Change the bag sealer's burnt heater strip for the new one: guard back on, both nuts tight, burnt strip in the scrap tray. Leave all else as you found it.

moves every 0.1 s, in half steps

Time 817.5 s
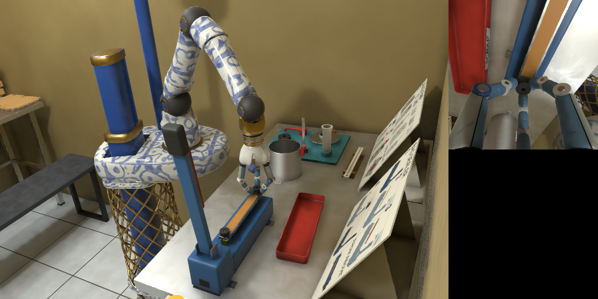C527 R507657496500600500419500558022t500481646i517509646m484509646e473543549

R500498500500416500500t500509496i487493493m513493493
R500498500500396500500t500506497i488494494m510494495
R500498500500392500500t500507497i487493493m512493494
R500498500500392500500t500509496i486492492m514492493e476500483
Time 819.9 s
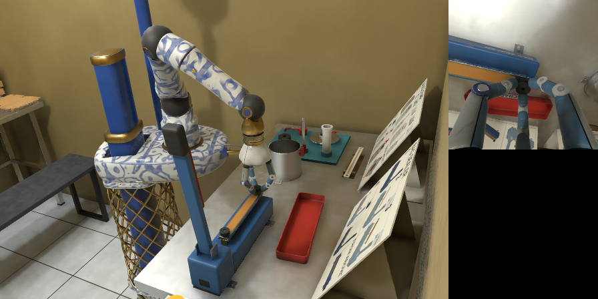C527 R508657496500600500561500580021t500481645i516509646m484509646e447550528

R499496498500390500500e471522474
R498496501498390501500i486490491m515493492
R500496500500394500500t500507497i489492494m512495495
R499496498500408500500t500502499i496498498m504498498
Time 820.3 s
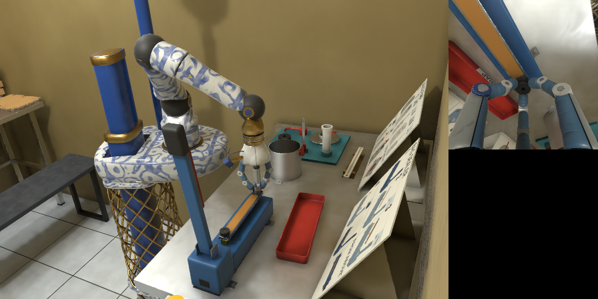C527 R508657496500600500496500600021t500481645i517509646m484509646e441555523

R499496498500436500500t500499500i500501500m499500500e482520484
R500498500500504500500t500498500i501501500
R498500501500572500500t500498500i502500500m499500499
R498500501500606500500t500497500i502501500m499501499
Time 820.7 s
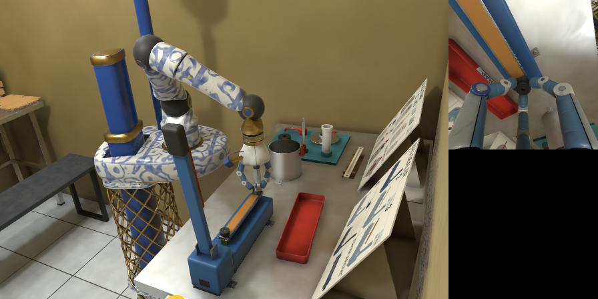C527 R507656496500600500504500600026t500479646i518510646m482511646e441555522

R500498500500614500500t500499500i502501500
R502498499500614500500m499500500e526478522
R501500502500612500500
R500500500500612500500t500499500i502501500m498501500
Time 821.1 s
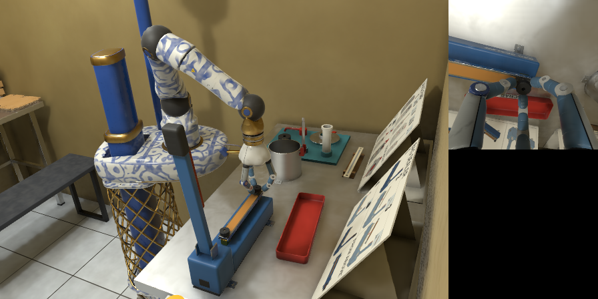C527 R507656496500600500576500565029t500478646i520511646m480511646e446550528

R500498500500612500500t500498501
R500498500500612500500
R500500500500612500500t500498501m499501501e522488521
R500500500500612500500
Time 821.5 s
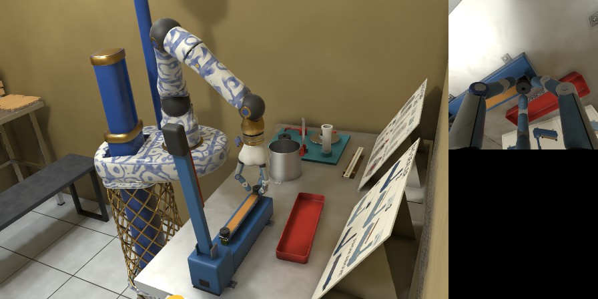C527 R507656496499600500600501500032t500476646i521512646m479512646e452547533

R500500500502612499500
R500500500500612497500
R500500500500612500500
R501498502500612500500
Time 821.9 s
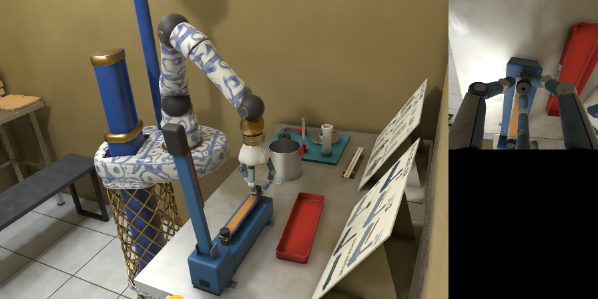C527 R507657496500600501560501420033t500475647i521512646m478512647e457545537

R501498502500612500500e518494516
R500500500500612500500
R499500498500612500500
R500500500500612500500
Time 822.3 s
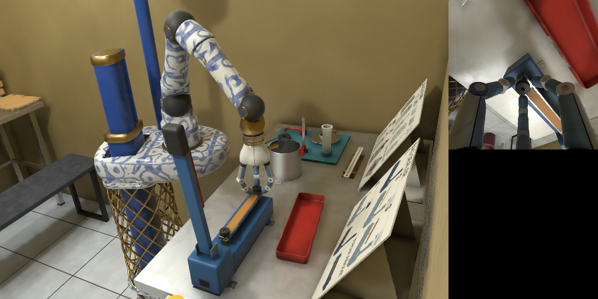C527 R507657496500600501483500401033t500475647i521512646m478512647e462544541

R500500500500610500500t500503500i498499500m503498500
R500500500500592500500t500505500i496498500m505497500
R500498500499572498500t500505500
R500498500499540498500t500504500i496498500m504498500
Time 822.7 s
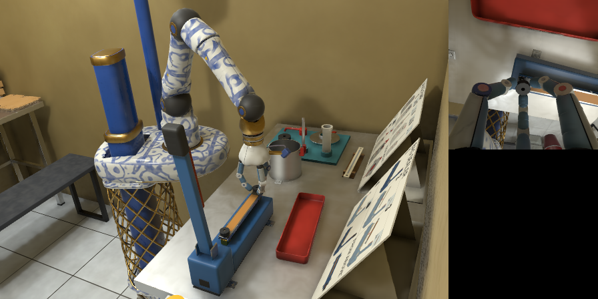C527 R507657496500600500429500429025t500479647i518510646m482510647e466543544

R500500500500514500500t500503499i497498499m504497498
Rt500507497i492495496m510494495
Rt500509495i490494494m512493493
R500500500500492500500t500510496i489494495m513492494
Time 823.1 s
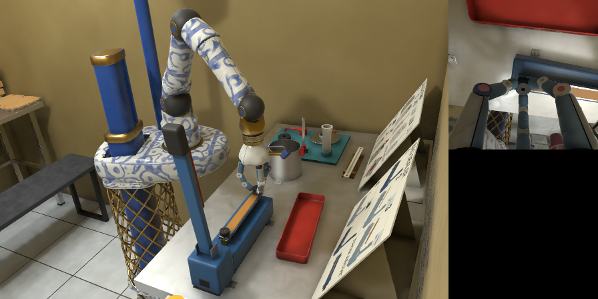C527 R507657496500600500428500431022t500481646i516509645m484510646e466543544

R500498500500454500500t500510496e485500489
R500498500500414500500i490494496m512493495
R500498500500392500500i489493495m513493494
R500498500500388500500t500511495i488492493m514492492
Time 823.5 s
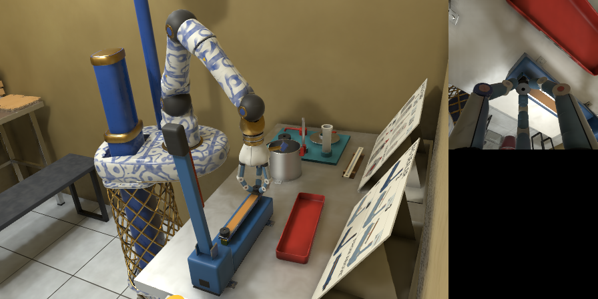C527 R507657496500600501481500402021t500481646i516510646m484510647e463543542

R500498500500388500500t500512494i486491492m516491491
R500498500500386500500t500513494m517490491e475506482
R500498500500388500500
R500498500500388500500
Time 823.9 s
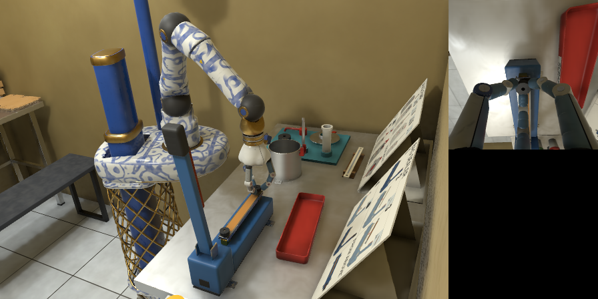C527 R507657496500600501558501419021t500482646i516509646m484509647e458544538

R500498500500386500500
R500498500500386500500e474510478
R500498500500388500500
R500498500500388500500
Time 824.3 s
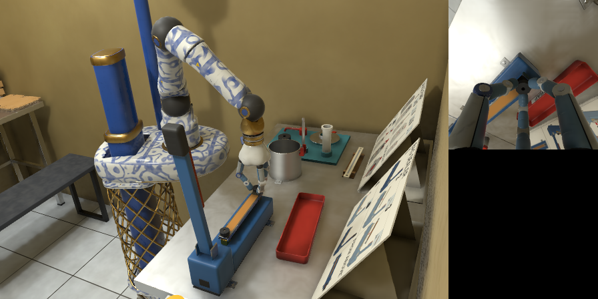C527 R507656496500600501599500487021t500482646i516509646m484509647e454546534

R500498500498388501500e474514478
R500498500498388501500
R500498500500388500500
R500498500500388500500
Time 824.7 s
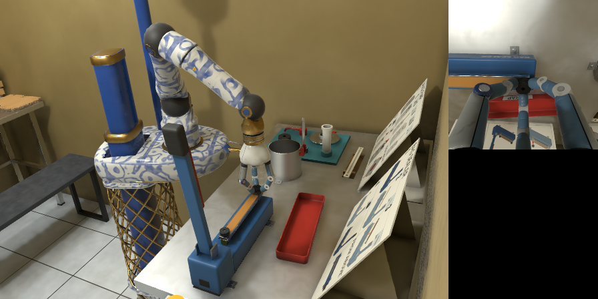C527 R508656496500600500577500564021t500482646i516509646m484509647e448549529

R500498500500388500500
R500498500500388500500e469524471
R499498498500388500500
R499498498500392500500
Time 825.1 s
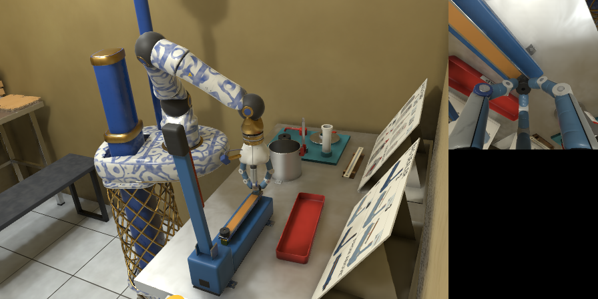C527 R508656496500600500506500600021t500482646i516509646m485510647e442554524

R500498500500408500500i485492492m515489491
R498498501500428500500
R500498500498458501500
hold
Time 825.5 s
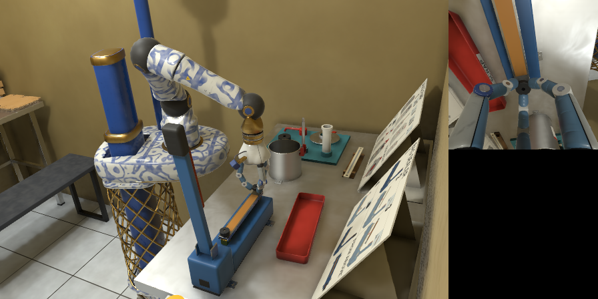C527 R508656496500600500463500593021t500482646i516509646m484510647e439557521

R500500500500498500500t500511495i488494494m513490492
Rt500509496i490495495m510492494
hold
R500498500m511492494
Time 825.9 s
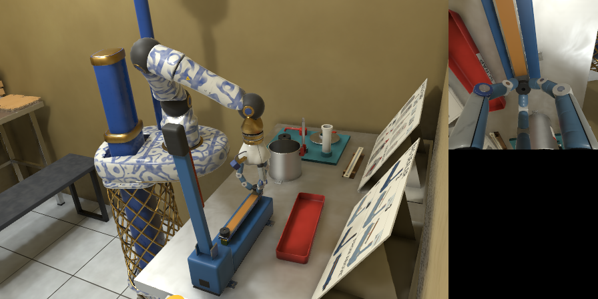C527 R507656496500600500463500593021t500482646i516509646m484509647e439557521

R500488500
R500476500e493496504
R500464503
R501456504499506498500
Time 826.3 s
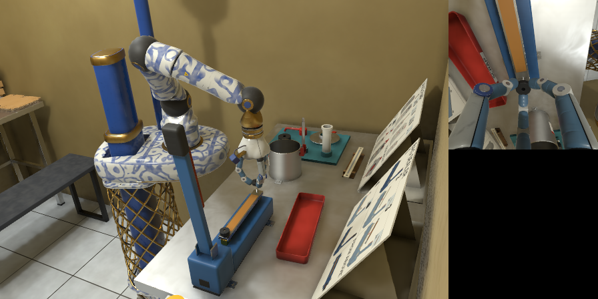C527 R507650496500600500464500593021t500482646i516509646m484509647e437556522

R507462521494532492500
R512472537487558485500
R514486548485572479500i490494495m512491493
R515496550487576477500t500511495i488493494m514490492
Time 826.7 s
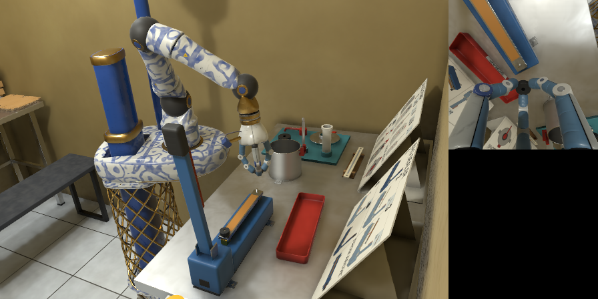C527 R510645502508599490498510600021t500482646i516509646m484509647e438545535

R515504550492582475500t500512494i486492493m515489491
R515512550498586473500t500513494i485492492m516489491
R510528544505594475500
R506544539515598480500
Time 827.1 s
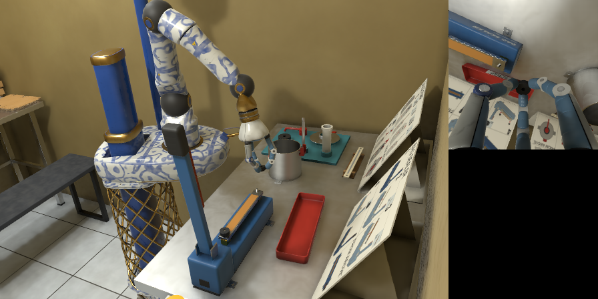C527 R513649513516597480566505575021t500482646i516509646m484509646e446536551

R503556529523594487500e540512483
R499564521527590496500e538524455
R494570515528584503500e541534443
R495570512526578507500
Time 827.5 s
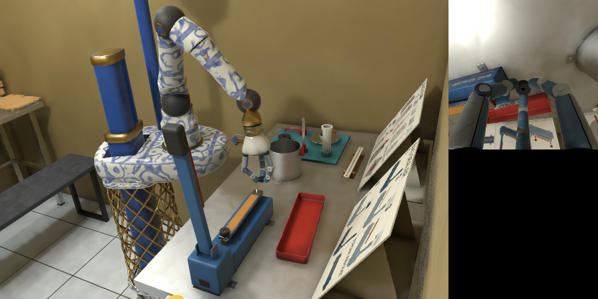C527 R512663517507599491598495521021t500482646i516509646m484509646e454540544

R495568509522568508500
R496564508518558509500
R498552504511536507500
R500538503504516505500
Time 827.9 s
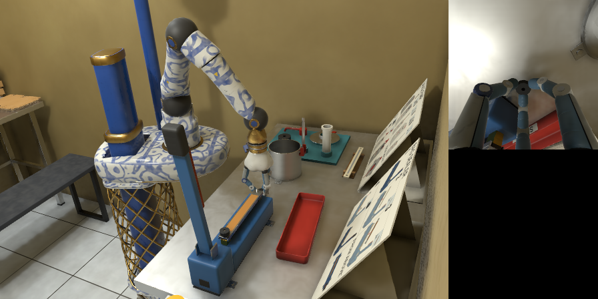C527 R511675519500600500599500487021t500482646i516509646m484509646e463548535

R500520500500504500500
Rt500509496i491494496m511492494
R498500501500500500500
hold
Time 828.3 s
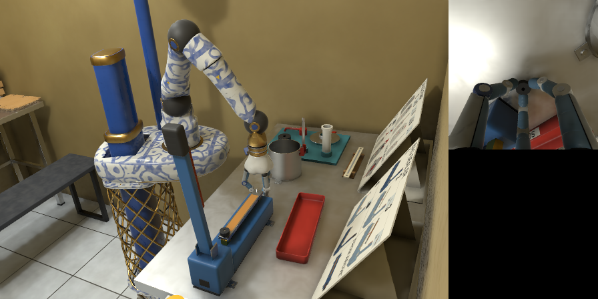C527 R511677519500600500599500485021t500482646i516509646m484509646e465549534

Ri490494495
R500502500
R502506499
R502508499
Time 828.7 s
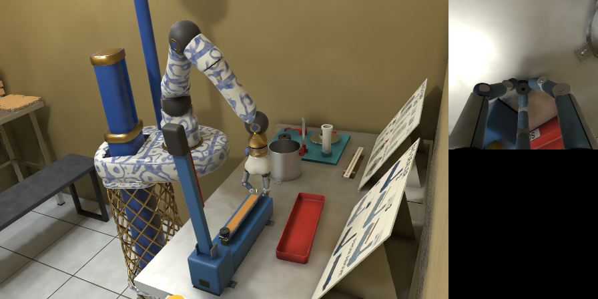C527 R511678519500600500599500485021t500482646i516509646m484509646e465550533

R500508500
R498508501
R500508500
R500498500m512491494
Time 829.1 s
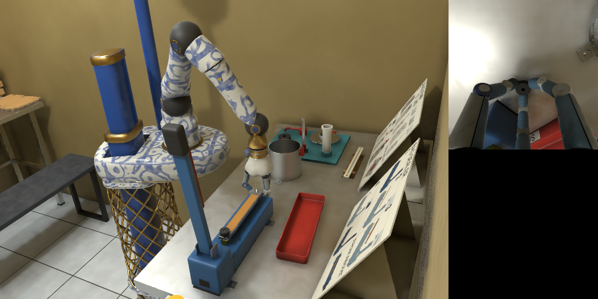C527 R511679519500600500599500485021t500481646i516509646m484509646e466550533

Rt500510495i489494494m513491493
hold
Ri489494495
hold
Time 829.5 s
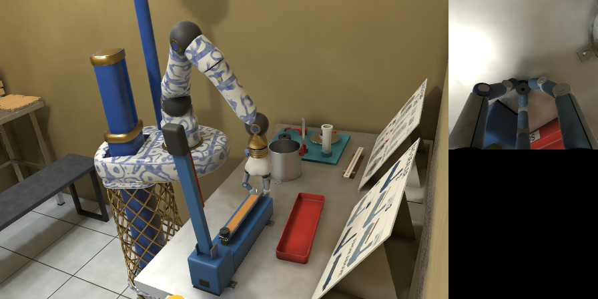C527 R511679519500600500599500485021t500481646i516509646m484509646e466550533

hold
Rt500507497i492495496m509494495
Rt500502499i498499499m503498499
Rt500499500i501500500m499500500
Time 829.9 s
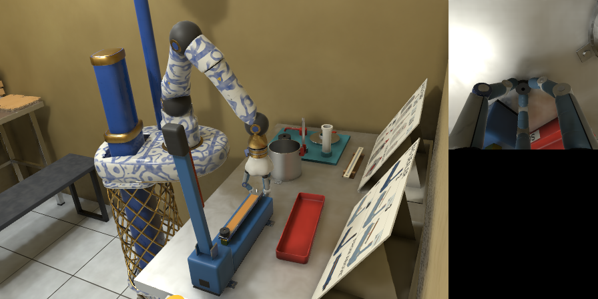C527 R511679519500600500599500485023t500481646i517509646m484510647e466550533

Rt500499500i501501500m499501500
Rt500498500i501501500m498501500
Rt500498500i502501500m498501500
Rt500494500i505503500m494503500
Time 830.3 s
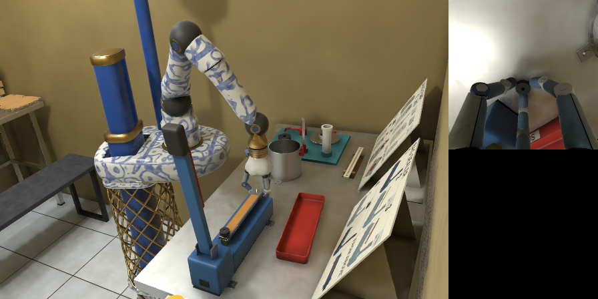C527 R511679519500600500599500485027t500478646i519510646m481511647e466550533

Rt500493500i506504500m493504500
hold
R500498500
hold
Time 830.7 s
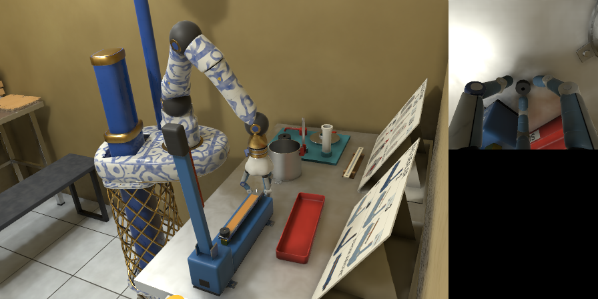C527 R511679519500600500599500485041t500472646i524514646m475515647e466550533

Rt500499500i501501500
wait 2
R500476500499502498500
R500452500499506498500
R500432500492528494500
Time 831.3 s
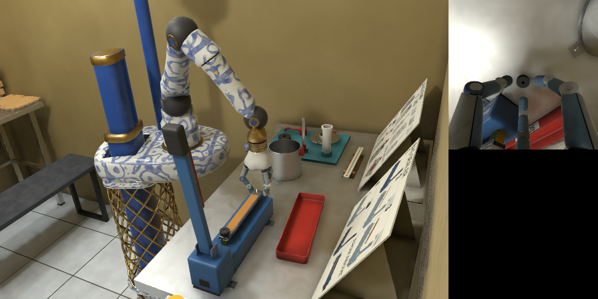C527 R511672519501600499598499481042t500471646i525515646m475515647e463547536

R500424500487550490500
R501426502483564486500
R500434500482570481500m501499499
R502438499484572477500t500503499i496497499m506497498
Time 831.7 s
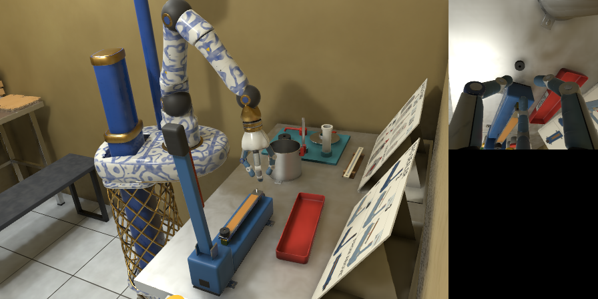C527 R511658518509598484578483440042t500471646i525515646m475514646e459537554

R502438496487574475500t500501500i500499500m500499500
R497442487490578472500t500504499i495497498m505497498
R491448476496584470500t500499501i501501501m498501501
R485456460502588467500
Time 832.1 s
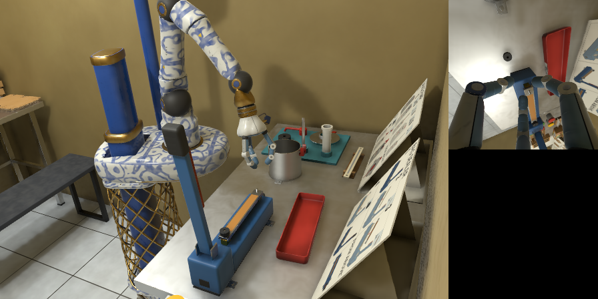C527 R511646515515595471527468409036t500473646i523513646m478513646e454532569

R480464444507592468500
R473474429514596470500
R467484419521596472500
R462494410524594475500
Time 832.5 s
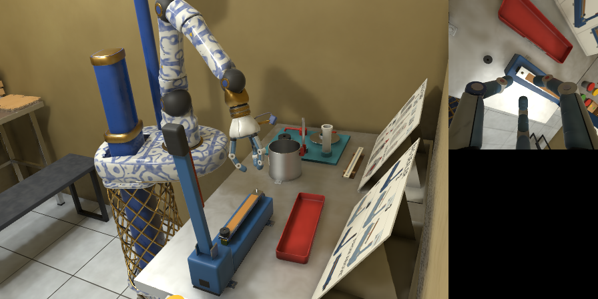C527 R505641499515595472456481412040t500472647i524514647m476514647e453532567

R461500405523592481500e506516435
R460506404524590485500
R459510399524588488500
R459512399524586491500
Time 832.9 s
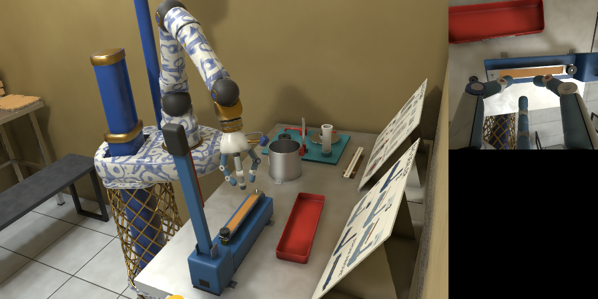C527 R497642482510598481414499450040t500472647i524514647m476514647e455537552

R460512401522584495500
R458514402520584496500
R461514405518580500500
R466512417515570503500
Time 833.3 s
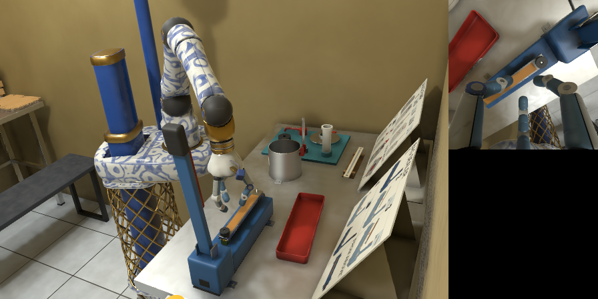C527 R488645459503600495401504515040t500472647i524514647m476514647e460547535

R471510430513560503500e512554439
R478508448508548504500e505544452
R484506461504534502500e505534468
R492502481501518502500
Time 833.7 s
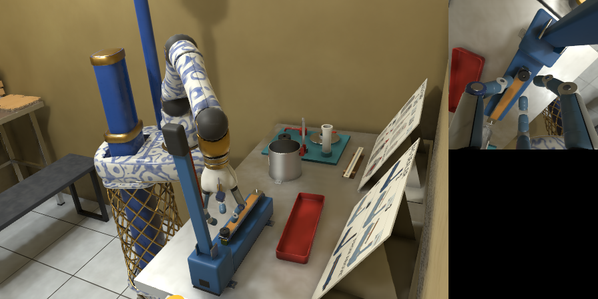C527 R483647449500600500411500545040t500472647i524514647m476514647e462557524

R498500494
hold
hold
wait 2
R500516500
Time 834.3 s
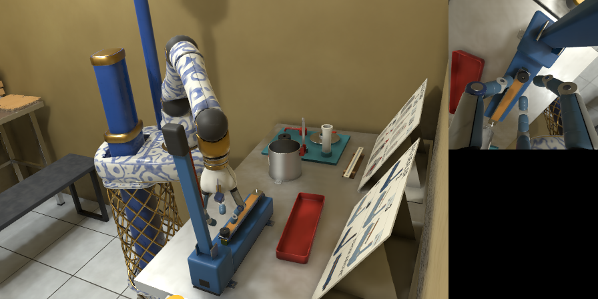C527 R483647449500600500411500546040t500472647i524514647m476514647e463558523

R500532500
R500540500
R502538499t500503500i497498500m502499500
R500530500t500509500i493495500m507496500
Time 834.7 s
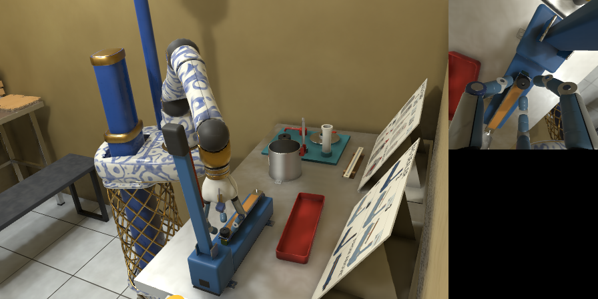C527 R483654449500600500411500546039t500472647i524514647m476514647e463560521

R500522500t500502499i498499499m502499499
Rt500506498i492496497m508496497
R500502500t500504500i496498500m503498500
Rt500503501i497498501
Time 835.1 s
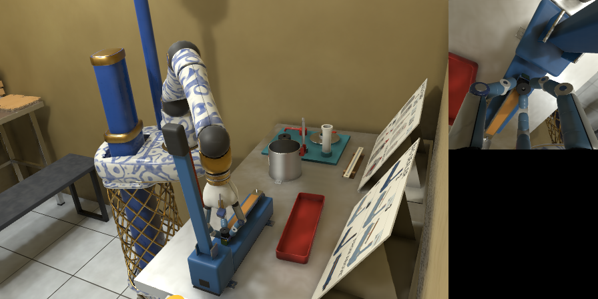C527 R483657449500600500411500546025t500479646i517510646m482511645e464561521

Rt500503501i503501501m497502501
Rt500502499i497498498m503498498
Rt500507497i490494495m510494495
R500500500500492500500t500511494i484491492m516491492
R500500500500454500500
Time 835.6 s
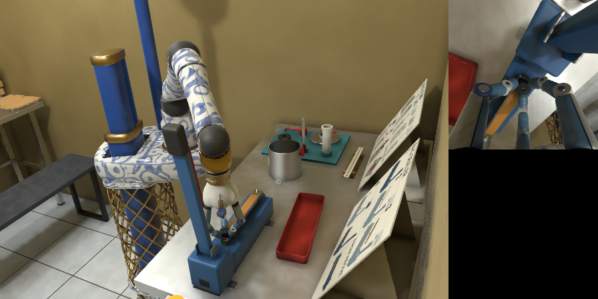C527 R483657449500600500410500544022t500482646i516509646m482510646e464561521

R500500500500412500500
R498498501500390500500e470500491
R498498501500386500500i488491493
R497498500498386501500m515494493
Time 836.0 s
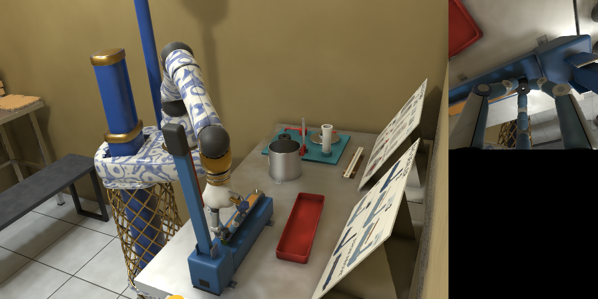C527 R483657449500600500401500484021t500482646i515510645m482508645e459561519

R497498500498386501500
R497498500500386500500e470504489
R497498500501386502500
R497498500500386500500
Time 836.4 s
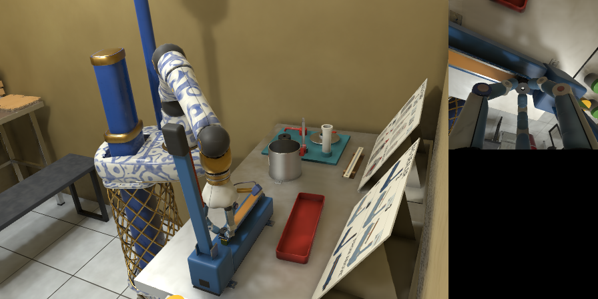C527 R483657449500600500454500411021t500481646i516509645m483508645e453562518

R497498500500386500500
R497498500500386500500e470510489
R497498500501386502500
R497498500500386500500t500511495i487491493
